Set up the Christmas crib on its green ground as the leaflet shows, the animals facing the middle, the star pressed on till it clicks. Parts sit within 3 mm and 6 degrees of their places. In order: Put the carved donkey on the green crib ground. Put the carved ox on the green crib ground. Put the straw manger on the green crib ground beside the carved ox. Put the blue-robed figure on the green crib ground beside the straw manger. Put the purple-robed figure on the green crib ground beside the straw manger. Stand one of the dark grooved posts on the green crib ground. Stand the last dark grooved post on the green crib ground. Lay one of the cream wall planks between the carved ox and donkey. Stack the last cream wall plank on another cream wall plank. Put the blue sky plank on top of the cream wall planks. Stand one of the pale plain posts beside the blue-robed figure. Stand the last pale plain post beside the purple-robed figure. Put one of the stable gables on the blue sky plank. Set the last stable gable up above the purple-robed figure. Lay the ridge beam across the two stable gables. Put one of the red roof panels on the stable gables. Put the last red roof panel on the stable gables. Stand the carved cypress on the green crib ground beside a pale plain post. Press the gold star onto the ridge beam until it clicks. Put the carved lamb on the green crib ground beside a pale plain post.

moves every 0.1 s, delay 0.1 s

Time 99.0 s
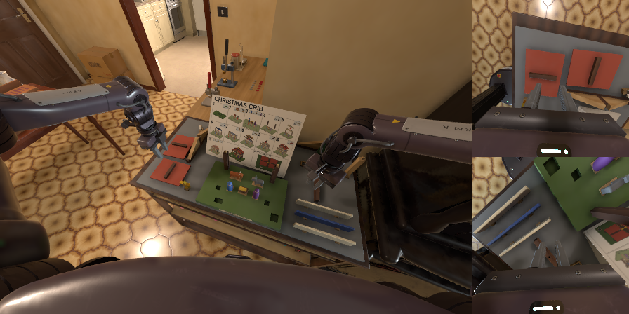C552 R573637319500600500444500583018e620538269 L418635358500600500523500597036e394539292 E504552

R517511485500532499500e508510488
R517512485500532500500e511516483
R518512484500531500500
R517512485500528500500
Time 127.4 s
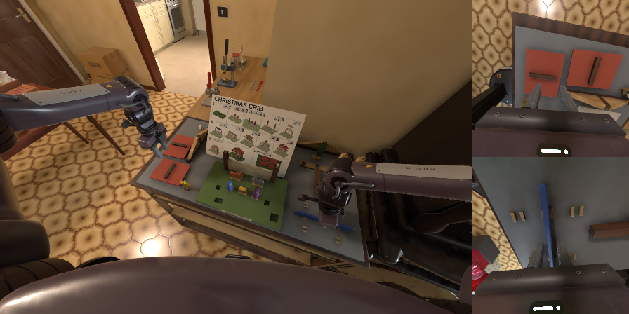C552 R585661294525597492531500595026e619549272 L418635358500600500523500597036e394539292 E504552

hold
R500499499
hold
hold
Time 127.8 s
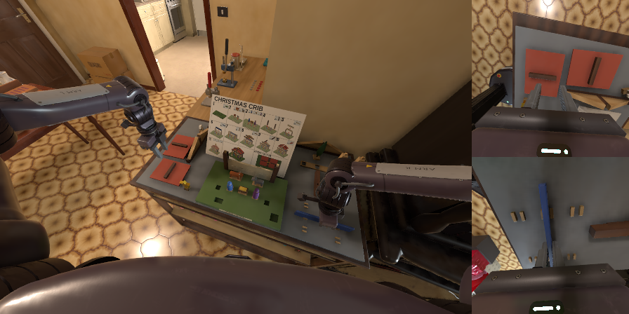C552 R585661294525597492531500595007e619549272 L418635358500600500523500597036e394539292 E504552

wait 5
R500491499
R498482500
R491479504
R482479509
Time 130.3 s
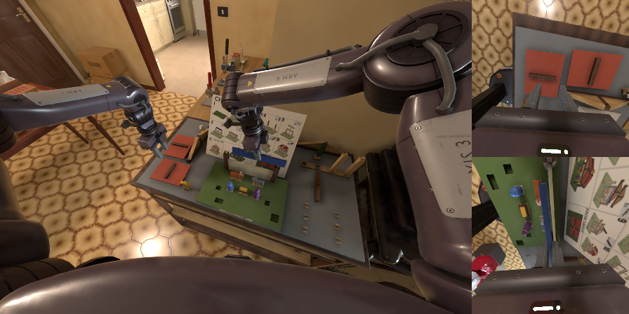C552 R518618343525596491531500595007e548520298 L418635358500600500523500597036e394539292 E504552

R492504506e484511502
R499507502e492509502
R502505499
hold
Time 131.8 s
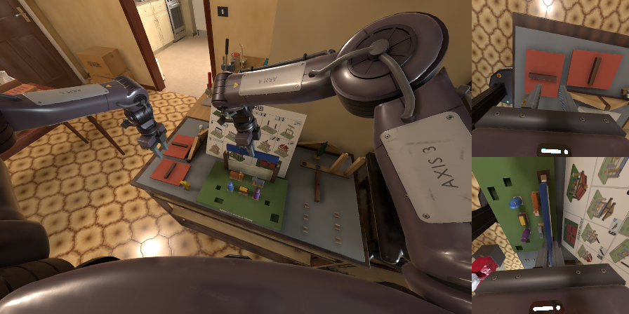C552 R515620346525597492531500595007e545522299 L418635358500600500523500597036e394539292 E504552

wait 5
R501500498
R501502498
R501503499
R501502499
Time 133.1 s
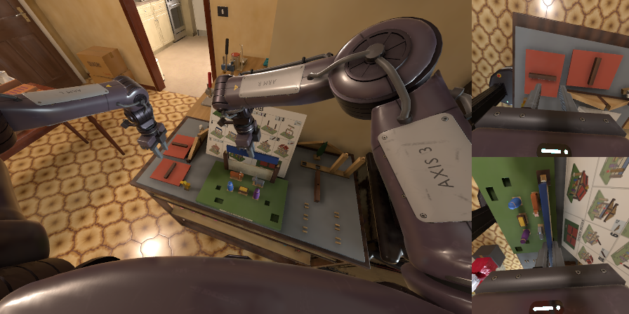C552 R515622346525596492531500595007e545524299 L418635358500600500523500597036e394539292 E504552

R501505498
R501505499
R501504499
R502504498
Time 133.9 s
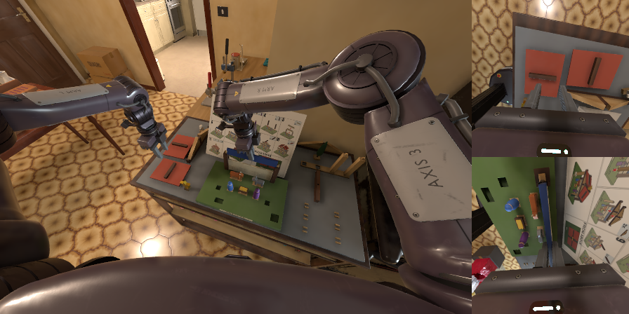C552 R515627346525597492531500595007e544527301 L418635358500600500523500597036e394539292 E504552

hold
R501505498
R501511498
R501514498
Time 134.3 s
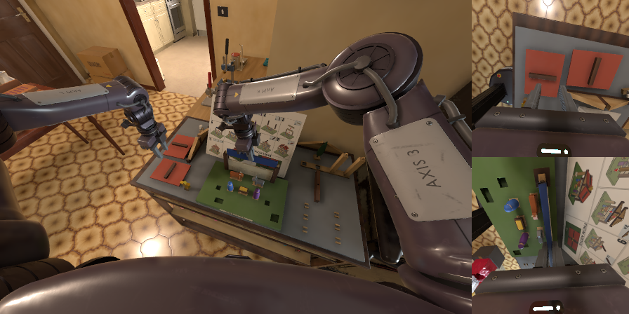C552 R515629346525596492531500595007e544529301 L418635358500600500523500597036e394539292 E504552

R501514499
R501511499
R501507498500500500515
R501503498500500500509
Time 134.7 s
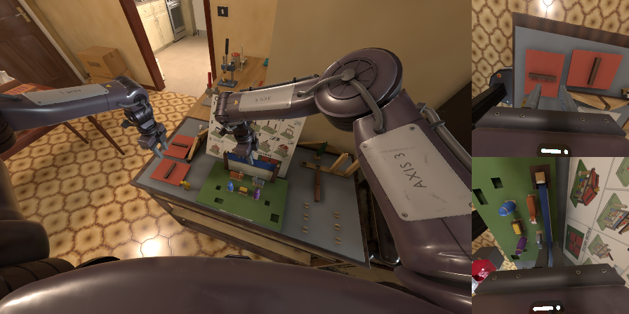C552 R515635346525596491531500595007e544532302 L418635358500600500523500597036e394539292 E504552

hold
R502500498
hold
hold
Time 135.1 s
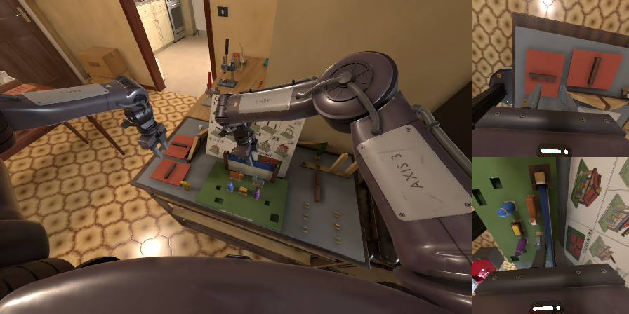C552 R515636346525596492531500595016e544532302 L418635358500600500523500597036e394539292 E504552

R501498499
R499490499
R497482499
R495476500
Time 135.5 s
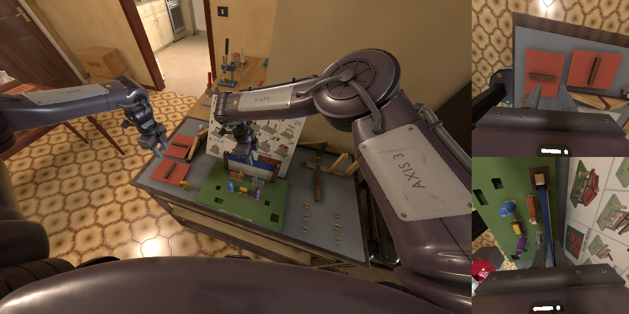C552 R514632346525596492531500595016e543530301 L418635358500600500523500597036e394539292 E504552

R496475500e492488494
R504479500500500501500
R516485501501500501522
R532491502501500502500
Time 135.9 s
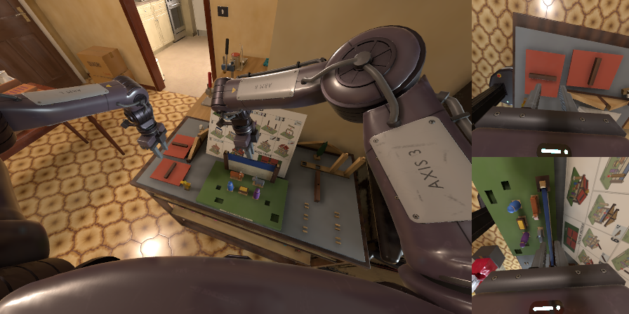C552 R516623347524597492531500595016e546524300 L419635358501600500523500597036e395539292 E504552

R545496501
R553498501501500503500
R556499502501501504500
R557500502501501504500
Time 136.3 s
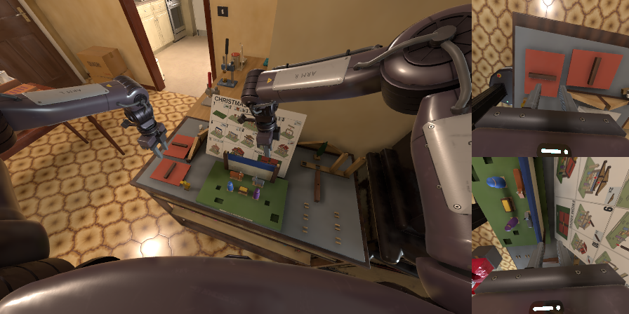C552 R537622349519598493532500595038e565520299 L418635358500600500523500597036e394539292 E504552

R557499502502500504500
R556499502502500504500e547508489
R557499502502501504500e544511488
R558500502502501505500e540512486
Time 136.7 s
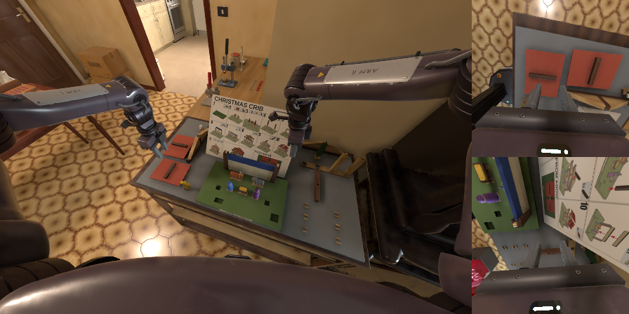C552 R563622351513599496532500595038e587522293 L418635358501600500523500597036e394539292 E504552

R557500502502500505500e535512485
R557500502501500504500e529513486
R556499502501501504500e524514488
R555499502502501504500
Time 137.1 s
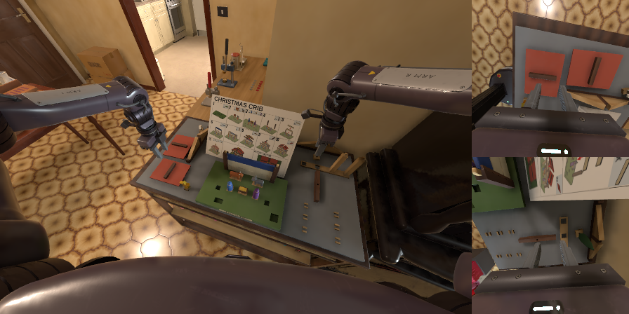C552 R587622353505600498533500594038e602527285 L418635358500600500523500597036e394539292 E504552

R554499502502500503500
R548499501501500502500e509514497
R541500501501501502500e504513501
R533503501
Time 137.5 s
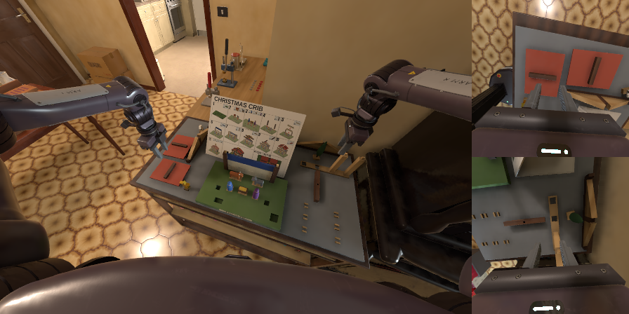C552 R607622354501600499533500594038e607530282 L418635358500600500523500597036e393539292 E504552

R525504501501500501500
R513506499
R505508498
hold
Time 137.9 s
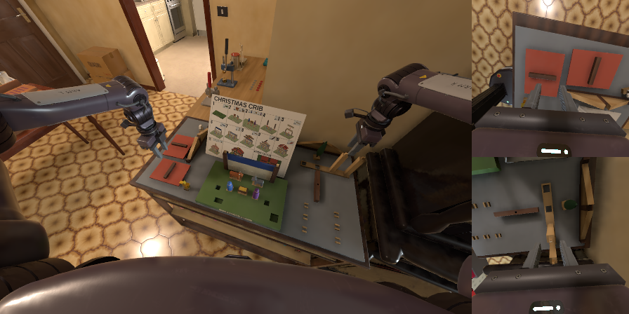C552 R616625355500600500533500594038e608533282 L418635358500600500523500597036e393539292 E504552

hold
R499499499
hold
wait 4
R498499498
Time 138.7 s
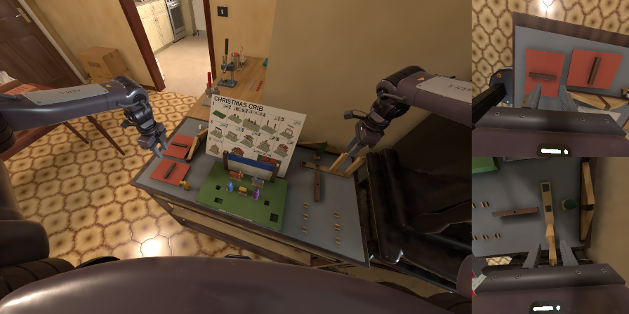C552 R616625355500600500533500594038e608534282 L418635358500600500523500597036e393539292 E504552

hold
hold
hold
R499508499
R498517499500499500500e498517507
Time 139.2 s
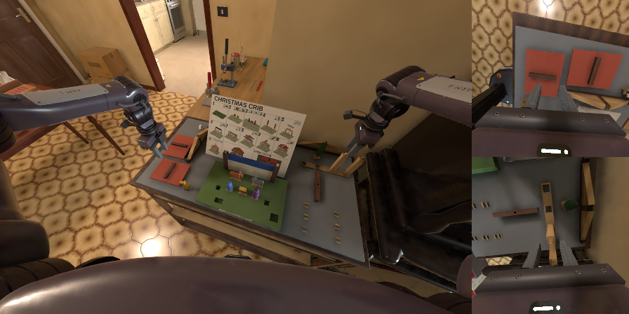C552 R616626355500600500533500594038e608534283 L418635358500600500523500597036e394539292 E504552

R498525499500498500500e498522508
R500530498
R500529498
R499524499e496519507
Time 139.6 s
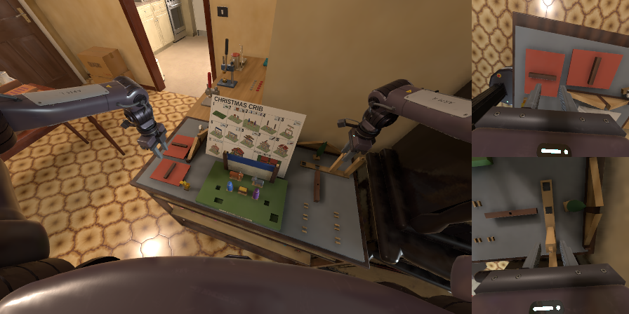C552 R616638355500600500532500595038e608543284 L418635358500600500523500597036e393539292 E504552

R499516499e496518506
R500510498e496511505
R500504498
R499500498
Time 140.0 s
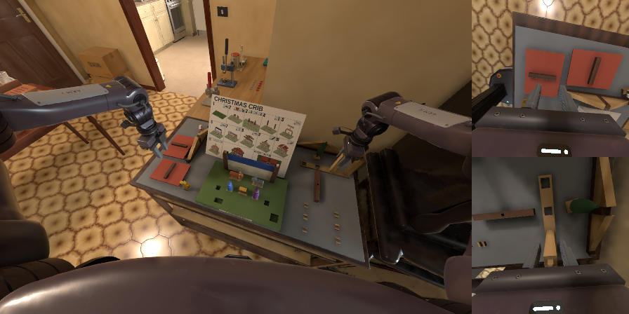C552 R616645355500600500532500595038e608547285 L418635358500600500523500597036e393539292 E504552

hold
R500499498500500499462
hold
R499499499
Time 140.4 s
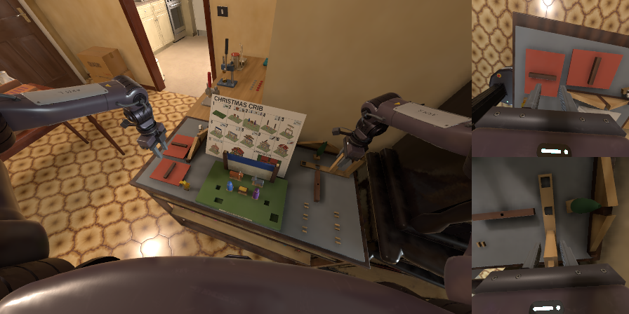C552 R615645355501600500532500595038e608547285 L418635358500600500523500597036e393539292 E504552

hold
hold
hold
hold
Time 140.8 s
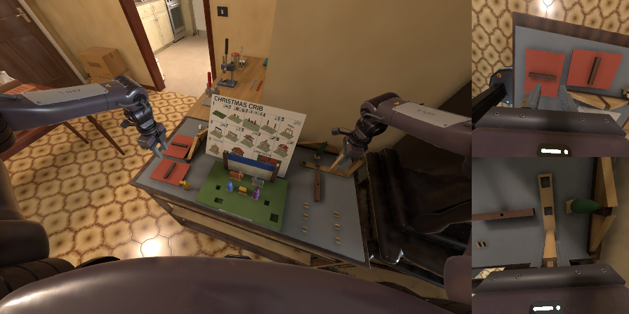C552 R615645355501600500532500595020e607547285 L418635358500600500523500597036e394539292 E504552

hold
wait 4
R500490498
R498481498
R488476497
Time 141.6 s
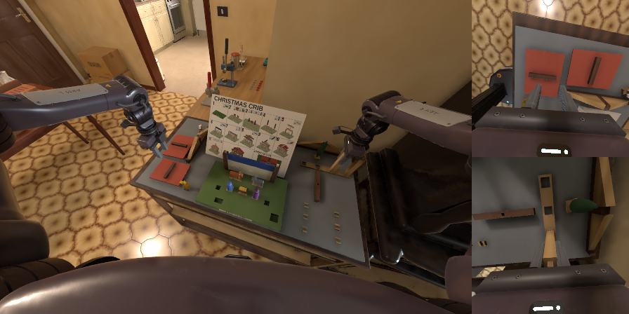C552 R615642355501600500532500595019e608546285 L418635358500600500523500597036e393539292 E504552

R477474495
R464472493
R454471492
R449470491e495485502
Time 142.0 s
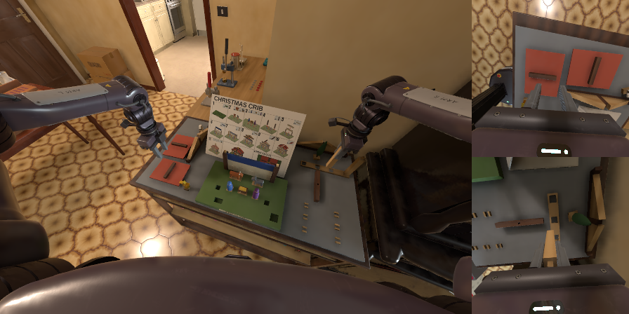C552 R600629353501600500532499595019e610539282 L418635358500600500523500597036e393539292 E504552

R449470491e490479505
R449470492e486475506
R448471491e483475507
R447473490e479474509
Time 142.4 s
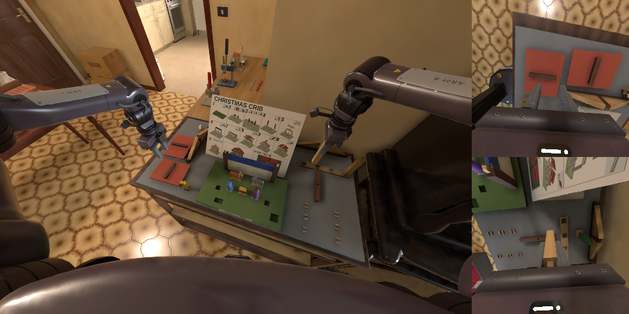C552 R578616349501600500532499595019e606528282 L418635358500600500523500597036e394539292 E504552

R447475490e478478510
R446479489500499501500e475479510
R444483487e474482510
R444485486e472487512
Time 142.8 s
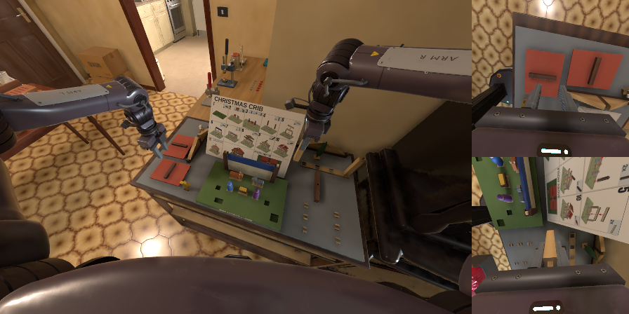C552 R553607345501600500531499595019e596519286 L418635358500600500523500597036e394539292 E504552

R444487487e468485512
R444488487e465486512
R445489486e466492512
R447492487e466496512
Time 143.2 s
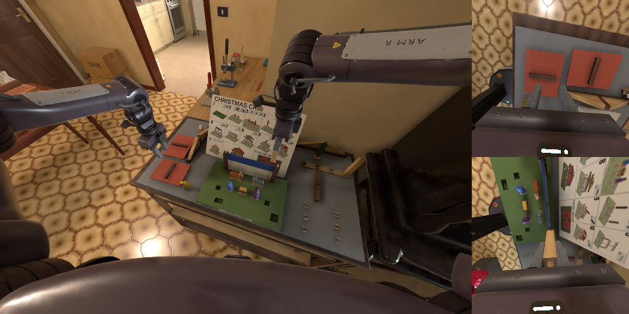C552 R528602339501600500531500595019e583513290 L418635358500600500523500597036e394539292 E504552

R450496488e463493509
R454505489e463497509
R457513490e466507512
R460524490e468516515
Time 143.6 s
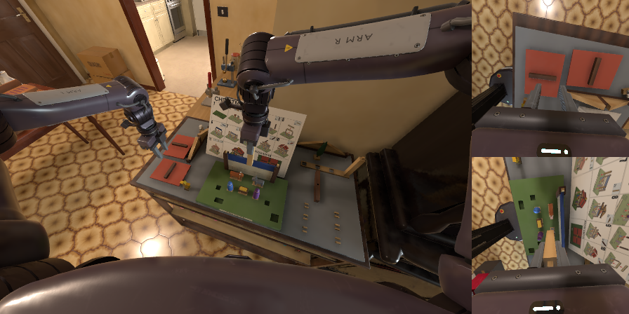C552 R507604334501600500531500595019e567512294 L418635358500600500523500597036e394539292 E504552

R462533491e467521515
R463538492e466527515
R465540492e467532514
R469538493e469529510
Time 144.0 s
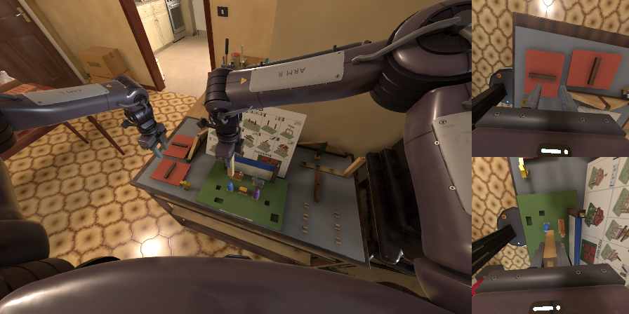C552 R490620331501600500531500595019e553523300 L418635358500600500523500597036e394539292 E504552

R473534493
R480528494
R487523496
R494517498
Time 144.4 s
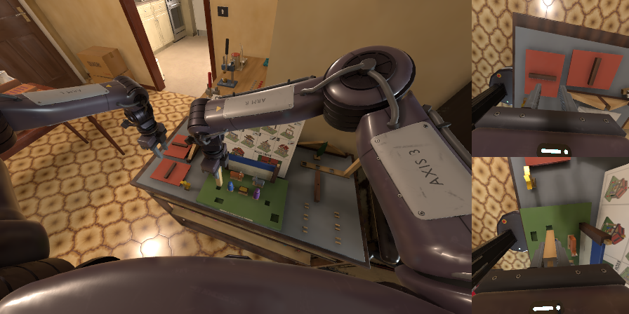C552 R480634329500600500531500595019e543532302 L419635358501600500523500597036e395539292 E504552

R499511498
R501505499
R502501499
hold
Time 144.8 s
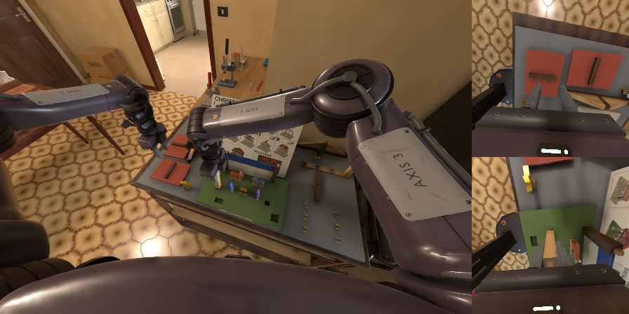C552 R480637329500600500531500595019e542534302 L419635358500600500523500597036e395539292 E504552

hold
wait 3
R503499499
hold
hold
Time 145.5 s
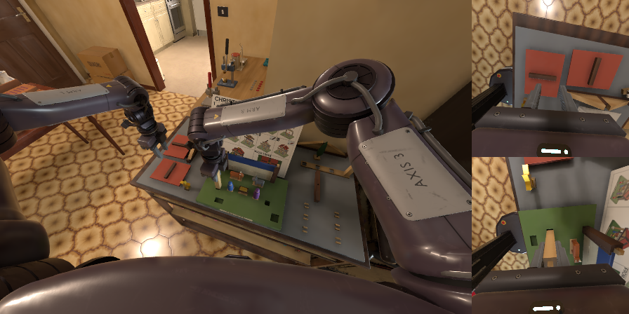C552 R480637329500600500531500595019e543534302 L418635358500600500523500597036e395539292 E504552

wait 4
R501500499
R500502498
R499503498500500499500
R500503499
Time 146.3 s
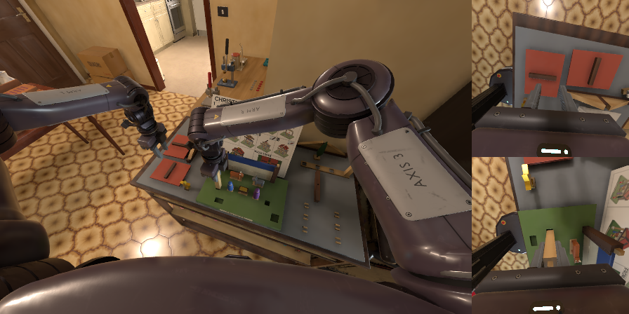C552 R480638329500600500531500595019e541535302 L418635358500600500523500597036e394539292 E504552

R501504498
R501504498
R501504499
R501504499
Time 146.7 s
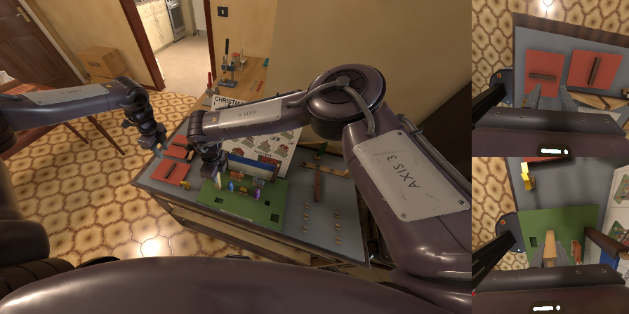C552 R479640329501600500531500595019e541537302 L418635358500600500523500597036e395539292 E504552

R501504499
R501504499
R501503499
hold
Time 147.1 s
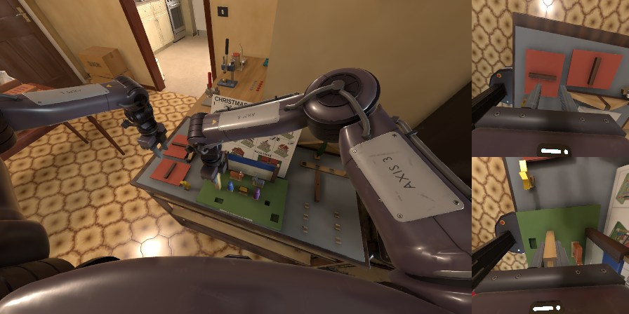C552 R479642329501600500531500595019e540538303 L418635358500600500523500597036e395539292 E504552

hold
R501499499
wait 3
R501499499500500500514
R501499499500500500509
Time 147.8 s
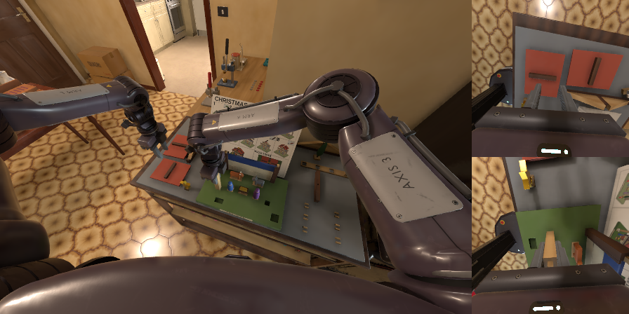C552 R479642329501600500531500595019e540538303 L418635358500600500523500597036e395539292 E504552

hold
hold
hold
hold
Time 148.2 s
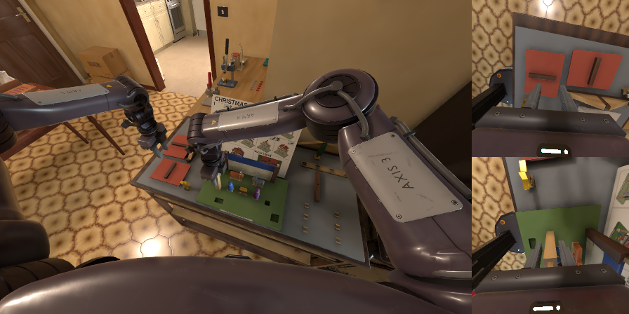C552 R479642329501600500531500595028e540538302 L418635358500600500523500597036e395539292 E504552

R501496498
R502488498
R502479498
R501470498500500501500
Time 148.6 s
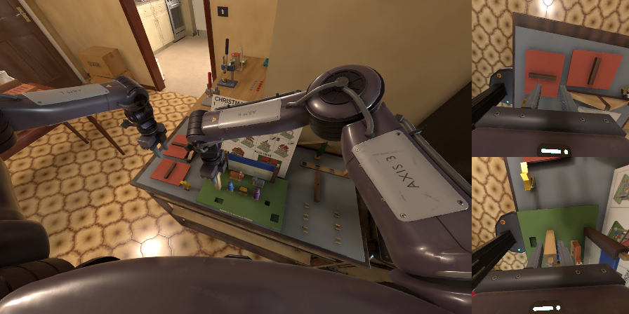C552 R480637329501600500531500595028e542535302 L418635358500600500523500597036e395539292 E504552

R502466498
R505471498
R510480498500500500510
R520491500e514491499
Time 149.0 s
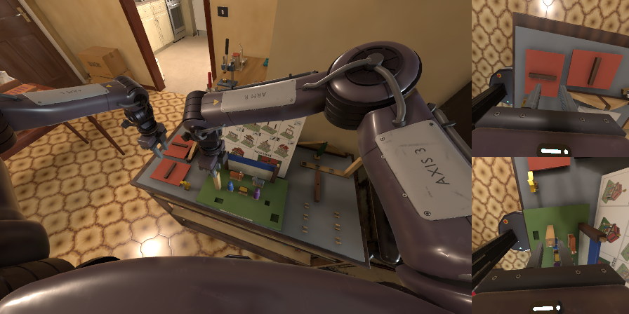C552 R481625329500600500531500595028e546528301 L418635358501600500523500597036e395539292 E504552

R533497501
R546499503
R554498505
R558498506e542493494
